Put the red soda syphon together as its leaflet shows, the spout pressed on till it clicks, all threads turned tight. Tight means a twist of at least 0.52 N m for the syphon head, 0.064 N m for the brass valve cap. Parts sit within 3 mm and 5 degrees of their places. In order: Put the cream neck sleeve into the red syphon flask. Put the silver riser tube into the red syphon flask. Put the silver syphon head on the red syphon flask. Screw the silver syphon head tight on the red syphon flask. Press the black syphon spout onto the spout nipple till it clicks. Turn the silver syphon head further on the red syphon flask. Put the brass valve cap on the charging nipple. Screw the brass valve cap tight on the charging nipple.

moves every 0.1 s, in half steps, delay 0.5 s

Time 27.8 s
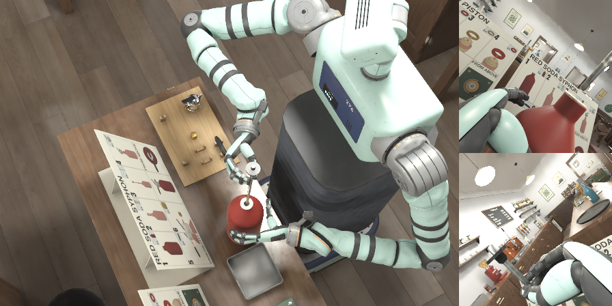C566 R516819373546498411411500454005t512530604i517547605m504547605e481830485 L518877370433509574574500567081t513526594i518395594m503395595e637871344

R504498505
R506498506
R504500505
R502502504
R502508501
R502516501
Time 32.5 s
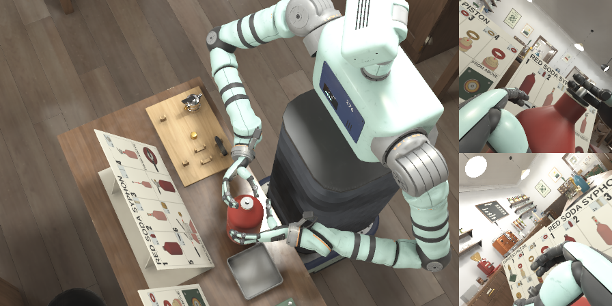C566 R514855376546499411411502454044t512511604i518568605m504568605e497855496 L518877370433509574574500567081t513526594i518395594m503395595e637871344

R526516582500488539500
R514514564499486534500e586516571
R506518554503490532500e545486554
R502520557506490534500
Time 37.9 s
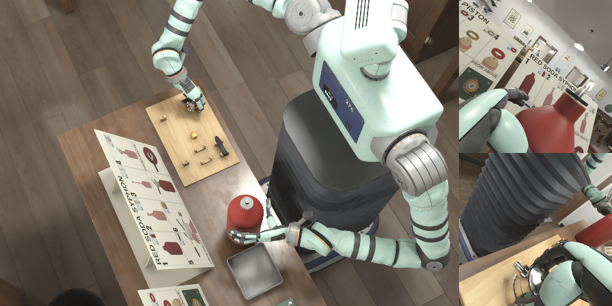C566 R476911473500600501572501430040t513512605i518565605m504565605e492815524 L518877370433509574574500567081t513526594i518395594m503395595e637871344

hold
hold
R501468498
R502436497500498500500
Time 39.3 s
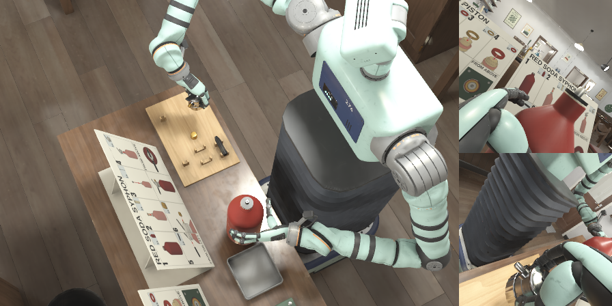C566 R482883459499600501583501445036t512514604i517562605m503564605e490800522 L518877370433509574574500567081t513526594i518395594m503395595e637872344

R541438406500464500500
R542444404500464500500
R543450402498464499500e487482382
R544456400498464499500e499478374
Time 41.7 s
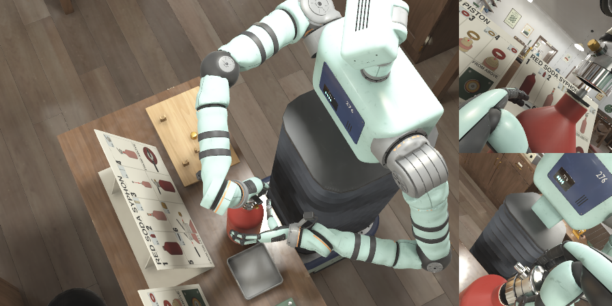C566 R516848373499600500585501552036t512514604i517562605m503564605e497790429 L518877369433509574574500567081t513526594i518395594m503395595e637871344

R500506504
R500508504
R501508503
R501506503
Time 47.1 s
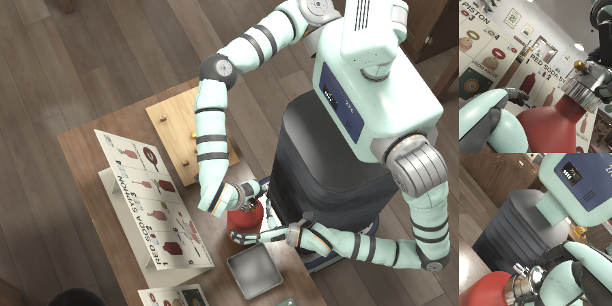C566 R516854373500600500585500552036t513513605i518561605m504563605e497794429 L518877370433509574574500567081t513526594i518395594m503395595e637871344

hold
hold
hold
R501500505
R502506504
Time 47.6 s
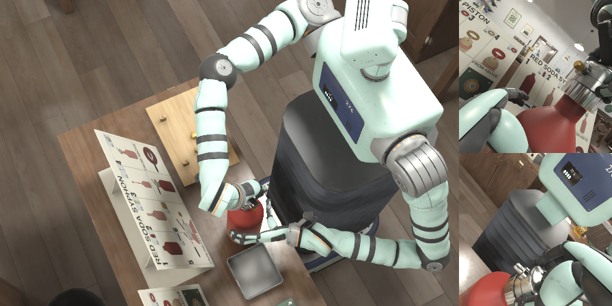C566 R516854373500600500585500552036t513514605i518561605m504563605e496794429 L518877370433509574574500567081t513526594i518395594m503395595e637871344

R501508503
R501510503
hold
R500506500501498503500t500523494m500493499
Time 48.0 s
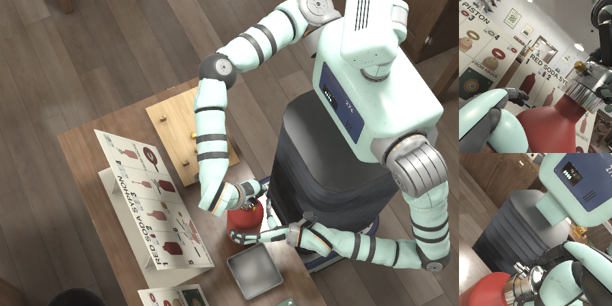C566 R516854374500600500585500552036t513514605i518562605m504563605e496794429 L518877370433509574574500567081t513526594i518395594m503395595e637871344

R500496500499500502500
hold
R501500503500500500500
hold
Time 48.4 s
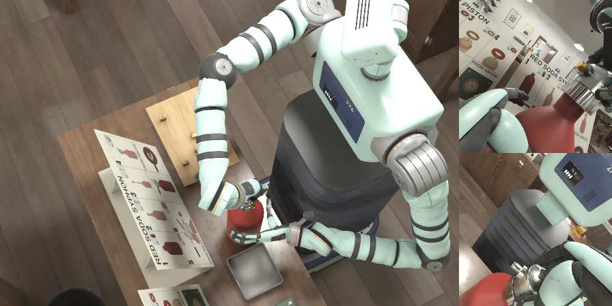C566 R516855374500600500585500552036t514513605i518561605m504563604e496794429 L518877370433509574574500567081t513526594i518395594m503395595e637871344

hold
hold
R502498501501500503500
R501498498
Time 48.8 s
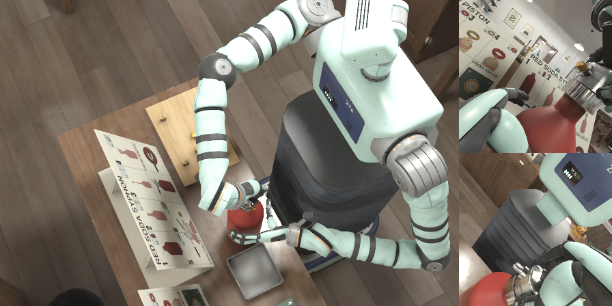C566 R516854374500600499585500552036t513514604i518562605m503563605e496794429 L518877370433509574574500567081t513526594i518395594m503395595e637871344

R501498498502496501500
R500500500500488500500
R500500500499484502500
R501500503499482502500
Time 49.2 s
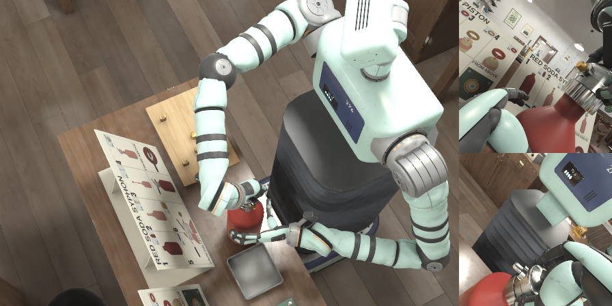C566 R516854374500600500585501552036t513514604i518562605m503563605e496794429 L518877370433509574574500567081t513526594i518395594m503395595e637871344

R500502504500482500500
R501502503500482500500
R501502503499486502500
hold
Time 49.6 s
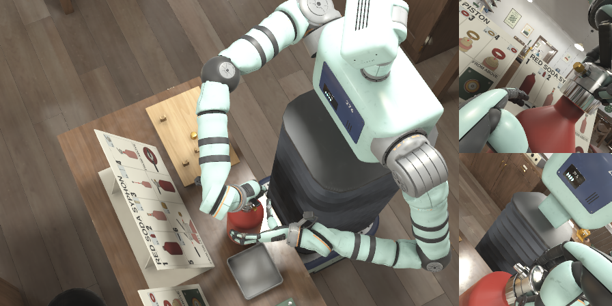C566 R516855373499600500581500559036t512514604i518562605m503564605e499794426 L518877370433509574574500567081t513526594i518395594m503395595e637871344

hold
hold
L499510502t500497502i500501501
L499524502t500496502i500504502m500501501
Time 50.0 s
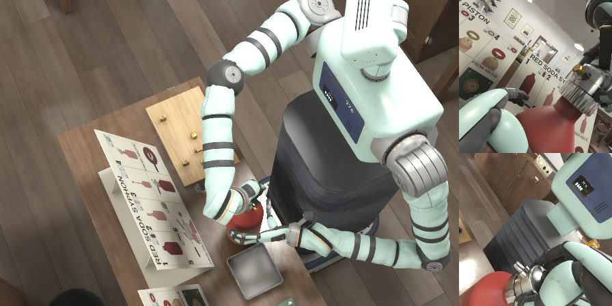C566 R516855373500600500573500568036t514514604i518562605m503563605e501793424 L518877370433509574574500567081t513526594i518395594m503395595e637871344

L500530504t500498501i500503502m500502502
L500526504t500497502i500505504m500505504
L501514503i500504503m500505504
Li500504503m500505504
Lt500498501
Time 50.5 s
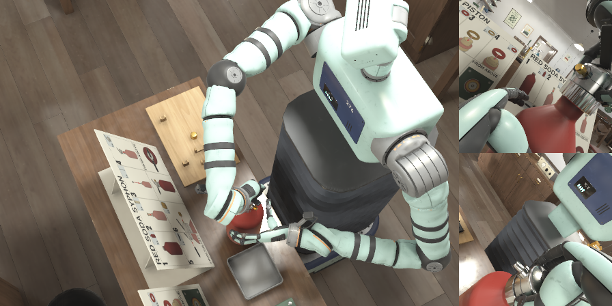C566 R516855373499600500573500569036t514514604i518562605m503563604e501793424 L518879370433509574574500567081t513525595i518396595m503395595e636871344

Lt500498501i500504502m500505502
Lt500497502i500507504m500507503
Rt499522495m501492498 Lt500497502m500506503
Lt500497502i500506503m500505503
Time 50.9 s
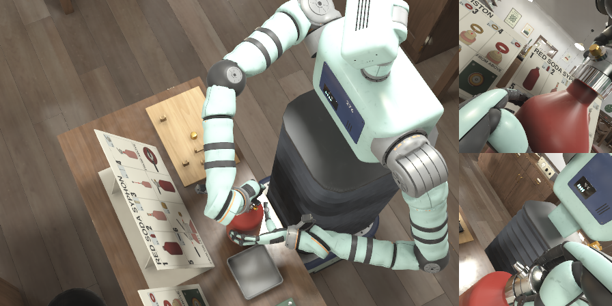C566 R516855373499600500573500569036t514514604i518562605m503563604e501793424 L518884370433509574574500567081t513521597i518401599m503400599e636871343

Lt500497502i500506503m500504502
Lt500497502i500501501m500505501
Lt500495502m500501500
L500498504t500496501i500504501
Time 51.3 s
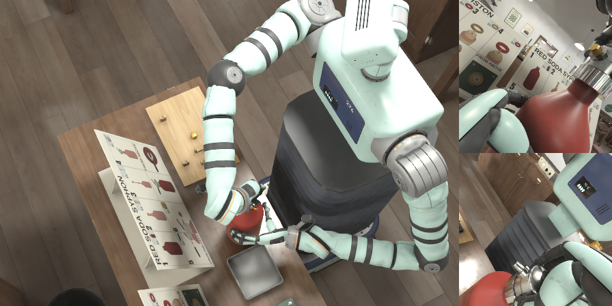C566 R516855373499600500573500569036t514514604i518562605m503563604e501793424 L518884370433509574574500567081t513519599i518406602m503406603e636871343

Lt500492502i500507503m500502501
Lt500493502m500504501
hold
Lt500495501
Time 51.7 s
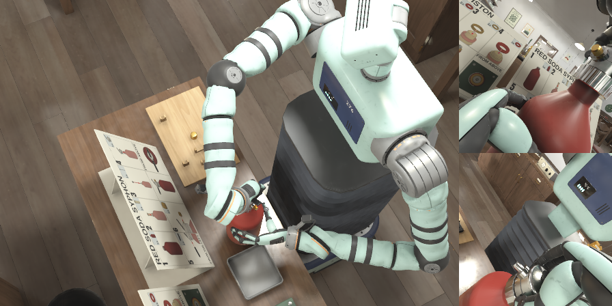C566 R516855373499600500573500569036t513514604i518562605m503563604e501793424 L518884370433509574574500567081t513516601i518408603m503410605e636871343

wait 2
R501502503499540502500
R502504504499582502500t499521496
R502504504497596501500
R502504501497596501500
R502504501498598499500t503521496i499489497m500493499
R502504501498600499500t504521496
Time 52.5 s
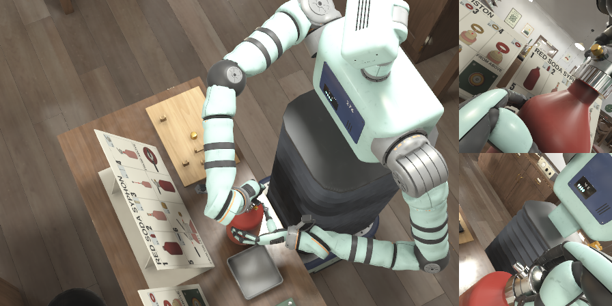C566 R516855373499600500576501565036t513514604i518562605m503563604e499794426 L518884370433509574574500567081t513514601i518409603m503409605e636871343

R500504500497598501500
R500504500497598501500
R500504500498596499500
R499504502498590499500t503517497i499491498m500495499
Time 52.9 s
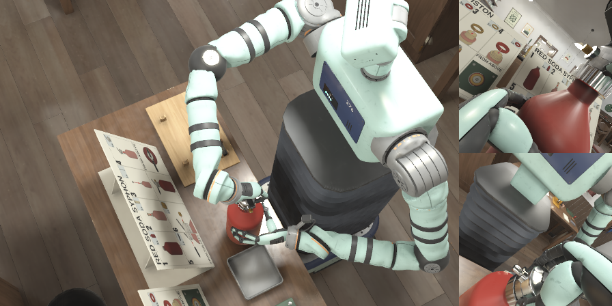C566 R516856373498600501600502500036t510513605i518561605m504563604e486799443 L518884370433509574574500567081t513513601i518409603m503409605e636871343

R501504503497558498500t501506500i500496500m500498500 Lt499496501
Rt500499500i500501500m500501500
R501502503501504498500t500499500
Rt501498500i500502500m500502500
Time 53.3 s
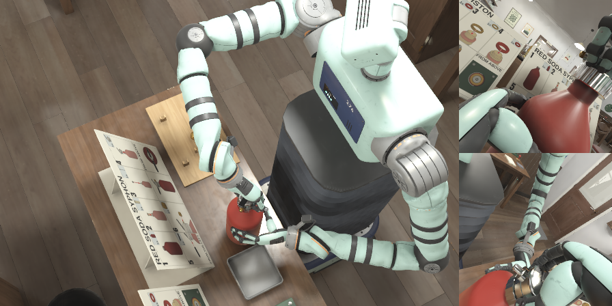C566 R517856373498600501573502432036t511513605i518561605m504563604e481796456 L518884370433509574574500567081t513513601i518409603m503409605e636871343

Rt501498500i500502500m500502500
Rt501495499i500506500m500506500
Rt501490499i499514500m500511501
Rt501491500i499514500m500510501
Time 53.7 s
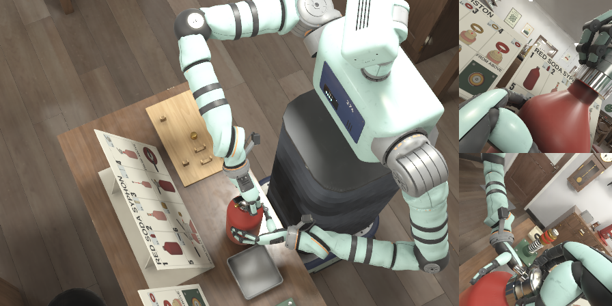C566 R517856373499600500546500411039t511512605i519562605m504564604e480792458 L518884370433509574574500567081t513514601i518409603m503409605e635871343

Rt501495500i499508500m500505500
Ri500501500m500502500
Rt500501500
Rt500501500e498508503
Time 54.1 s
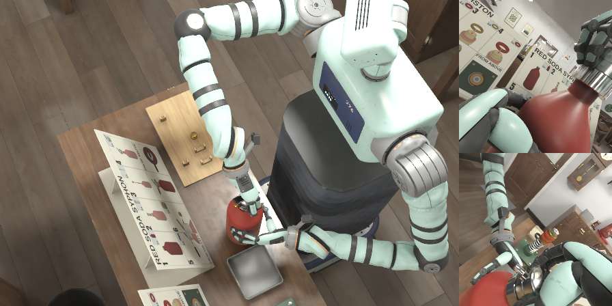C566 R517856373499600500546501411047t511508604i519567605m504569604e481792458 L518884370433509574574500567081t513514601i518409603m503409605e636871343

R501498503e493542508
Re490580513
Re496600511
Re505604507
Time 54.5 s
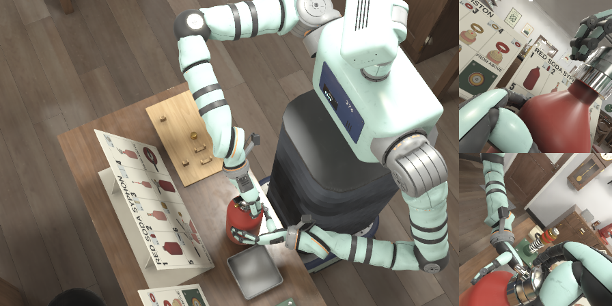C566 R517856373499600500546500411063t512502604i518577605m504576605e481792458 L518884370433509574574500567081t513514601i518409603m503409605e636871343

Re512602503
Re521600496
R502492501499498502500e527586490
R501458503499482502500e513524482
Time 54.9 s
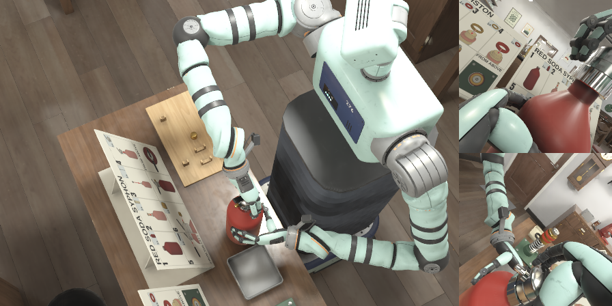C566 R517856373500600500546500411062t512502604i518577605m504577605e479807461 L518884370433509574574500567081t513514601i518409603m504410605e636871343

R501424503502460501500e494456474
R501414503502432501500e492420461
R500422500502410501500e501414450
R500452500500402500500
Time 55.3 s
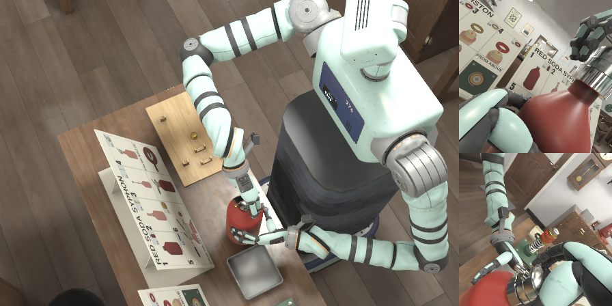C566 R517856373500600500546500411062t512502604i518577605m504577605e483828460 L518884370433509574574500567081t513514601i518409603m504410605e636871343

R501482503501400498500
R501494503501398498500
R499498502502398501500
R499498502501398503500
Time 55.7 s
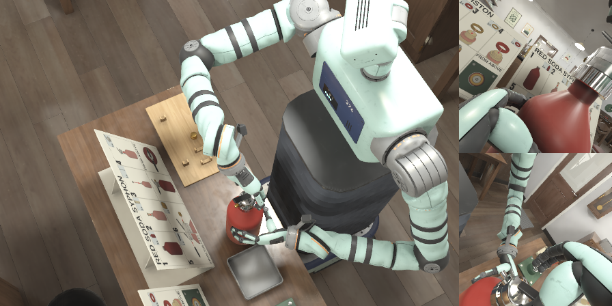C566 R516839373498600501583502444062t512502604i518577605m504577605e483814452 L518884370433509574574500567081t513514601i518409603m503409605e636871343

R501496503501398503500
R501496503501398503500
R499498502501400503500
R499498502501398503500
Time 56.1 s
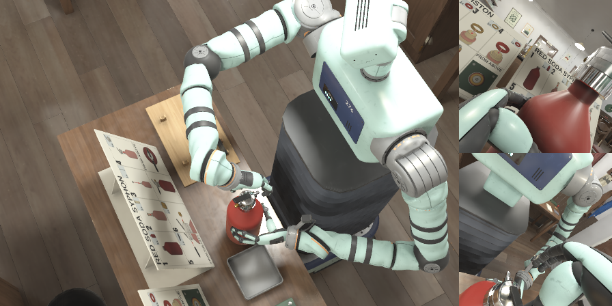C566 R516838373500600500598500518062t512502604i518577605m504577605e490800437 L518884370433509574574500567081t513514601i518409603m503410605e636871343

R499496502501398503500e560458468
R498496503501398503500e535474483
R498498503501398503500e514484496
R498498503501398503500
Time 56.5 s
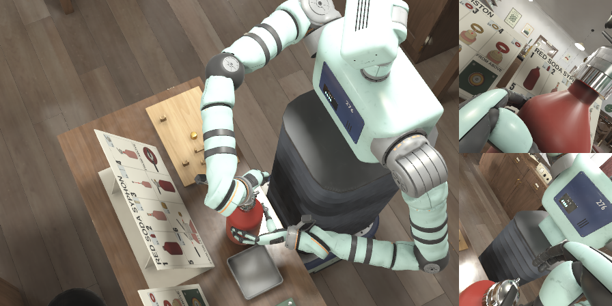C566 R516838373500600500557500582062t512502604i518577605m504577605e505785423 L518884370433509574574500567081t513514601i518409603m503410605e636871343

R499504502502400501500
R501536503502408501500
R501568503500422500500e472528509
R501574503498448499500e474544501
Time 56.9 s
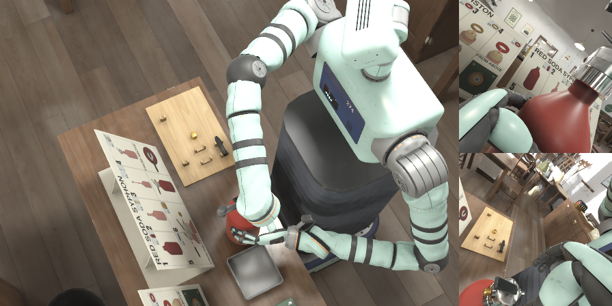C566 R516837372500600500482500598062t512502604i518577605m504577605e512778419 L518884370433509574574500567081t513514601i518409603m504410605e635871343

R501564503498470499500e483542497
R501540503e491528495
R501516503499498502500e499512497
R501502503499500502500e501504498
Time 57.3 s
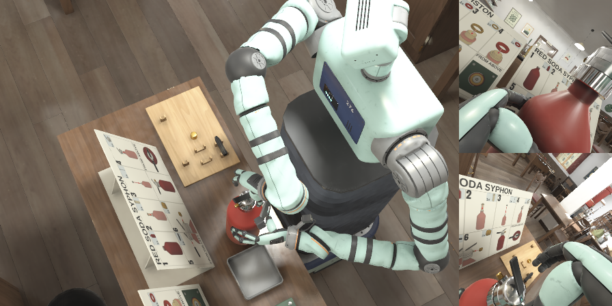C566 R516846372499600501422499563062t512502604i518577605m504577605e510777421 L518884370433509574574500567081t513514601i518409603m504410605e635871343

Re498508499
hold
Lt499496501i499508503m501504501
hold
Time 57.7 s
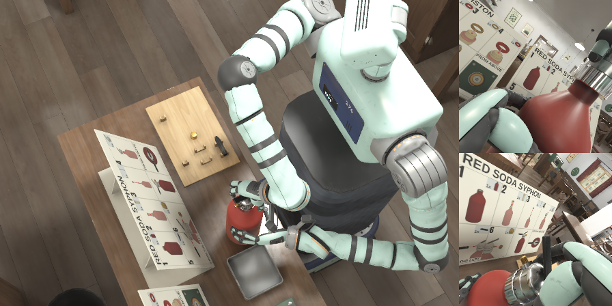C566 R516856372499600500414499552062t512502604i518577605m504577605e508783421 L518884370433509574574500567081t513514601i518409603m503410605e636871343

hold
R501498505
R500496507
R499496506
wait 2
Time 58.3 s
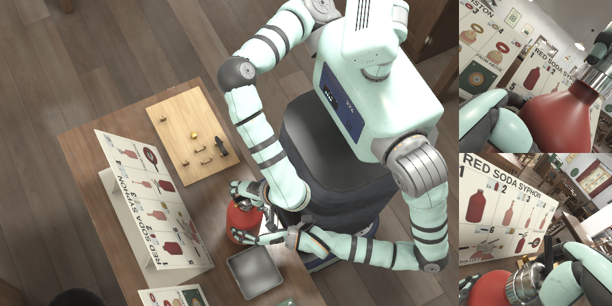C566 R516856372499600500415499552062t512502604i518577605m504577605e507784421 L518884370433509574574500567081t513514601i518409604m504410605e636871343

Rt500503500i500497500m500498500
Rt500506500i500494500m500495500
Rt500506500i500494500
Rt500506500i500494500m500495500
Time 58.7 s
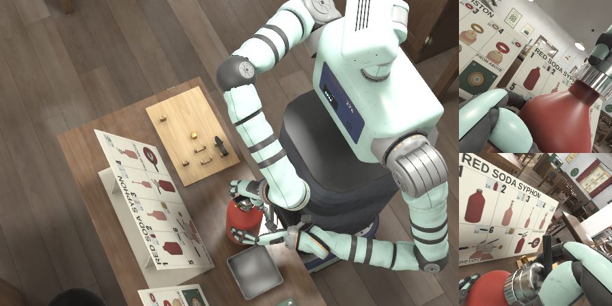C566 R515856372499600500415499552062t512502604i518576605m504577605e507784421 L518884370433509574574500567081t513514601i518409604m504410605e636871343

Rt500505500i500495500m500495500
Rt500505500i500495500m500495500
Rt500504500i500495500m500495500
Rt500499500i500495500m500495500
Ri500501500m500495500
Ri500501500m500495500
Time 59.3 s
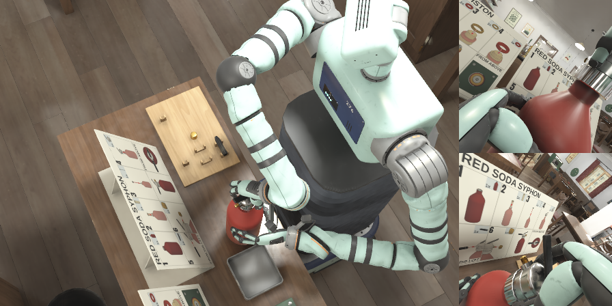C566 R515856373499600500415499552048t513509604i518569605m504571605e507784421 L518884370433509574574500567081t513514601i518409604m504410605e636871343

Rt500506500i500496500m500499500
Rt501509500i500494500
R502498504500502500500m500498499
R500498504500536500500i500495499m500496499
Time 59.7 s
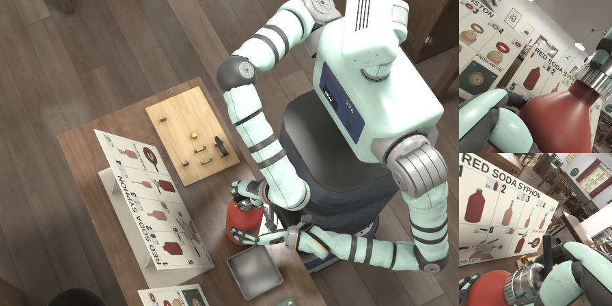C566 R515856373499600500415499552043t513510604i518566605m504564605e507784421 L518884370433509574574500567081t513514601i518409604m504410605e636871343

R500498504498580499500t500507499
R500500504497602501500i499495499
R500500504499606502500t502507499 Lt500496501i500508502m499503500
R500498504498606499500
R500498504498608499500e480554507
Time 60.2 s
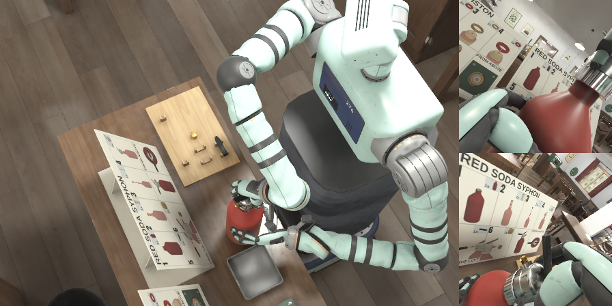C566 R515856373499600501421499561039t512512605i518564606m504564605e508785420 L518884370433509574574500567081t513514601i518409604m504410605e636871343

R501500505499608502500t504508499
R501500505499606502500
R500500504498606499500t503510499i499494499m500495499
R500500504498608499500
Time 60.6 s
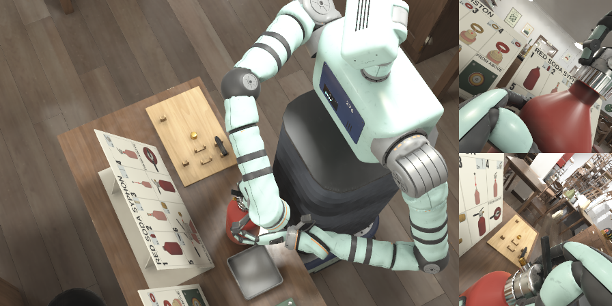C566 R515856373499600500489500599039t511512604i518563605m504564605e509792418 L518884369433509574574500567081t513515601i518410604m504411605e635871343

R501500505497608501500t503512499i499492499e459602564
R500500504497608501500
R500500504497608501500t503514498i499491499m500494499
R498500503497608501500t503516497i500489498m500493499
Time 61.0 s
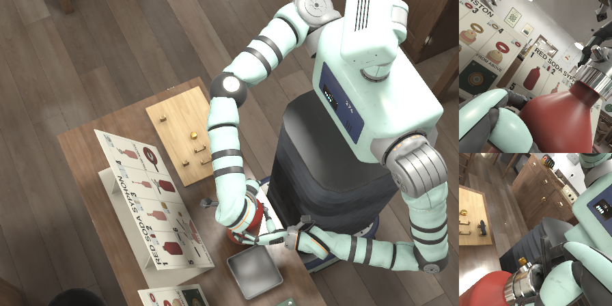C566 R516856373499600501565500576038t512513604i518563605m504564605e500806425 L518884369433509574574500567081t513515601i518410604m503411605e635871343

R499500502497608501500e500582564
R499502502497608501500t503518496i499487497m500491498
R498502503498608499500
R498500503498606499500t502517497i499488498m500492499e503540548
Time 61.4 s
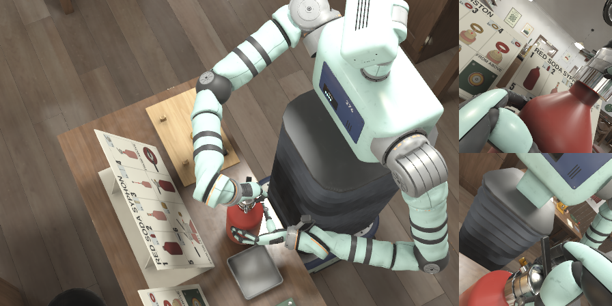C566 R516856373499600501600501504038t512513605i518563605m504564605e493828439 L518884370433509574574500567081t513515601i518410604m503411605e635871343

R499500502499570502500t501507499i500495499m500497499e489510535
R498500503499526502500t500499500i501500500m500501500
Rt500499500i500501500
R499500502500502500500t500498500i500501500m500502500
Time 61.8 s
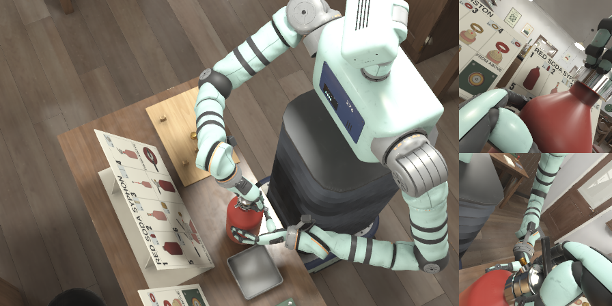C566 R516856373499600501571501430037t513514604i518563605m504564605e496846451 L518884370433509574574500567081t513515601i518410604m503411605e635871343

Rt500498500i500502500m500502500
R501498503499500502500t500495500i500505500m500505500
Rt500491500i499512500m500510501
Ri499513499
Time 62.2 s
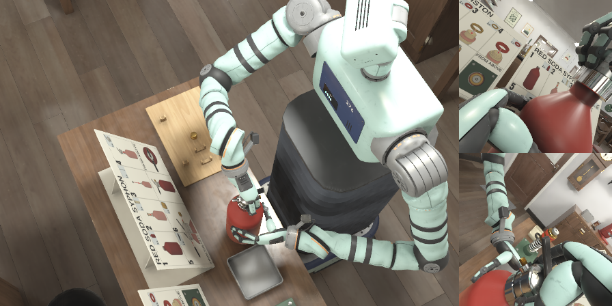C566 R516856373499600500546500411040t512512604i519565605m504565605e494847456 L518884370433509574574500567081t513515601i518410604m503411605e635871343

Ri499507500
Ri500501500
Lt498494502i499506502m501501501
R501494503
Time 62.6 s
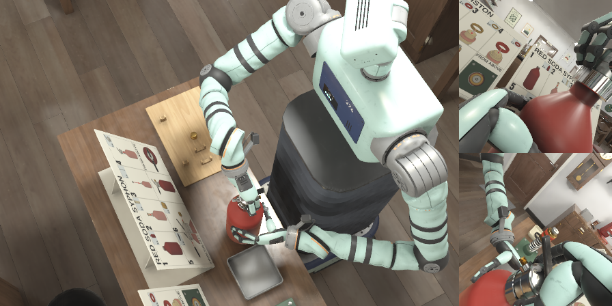C566 R516856373499600500545500411051t512507605i519571606m504571605e494847456 L518884370433509574574500567081t513515601i518410604m503411605e636871343

R501464503500484500500
R501428503500464500500
R501416503502438501500
R501420503502414501500
R501446503501402498500
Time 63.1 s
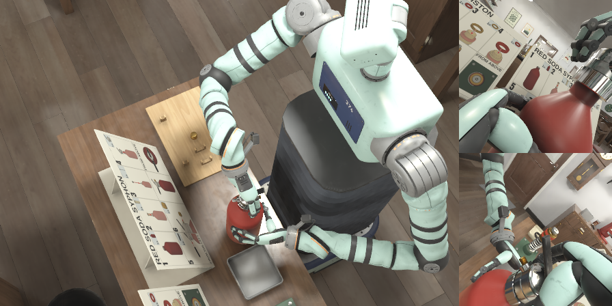C566 R516856373499600500545500411062t512503604i518577605m504576606e494847456 L518884370433509574574500567081t513516601i518411604m504411605e636871343

R501478503501396498500
R499494502500394500500e511412444
R499498502500394500500
R501498503500394500500
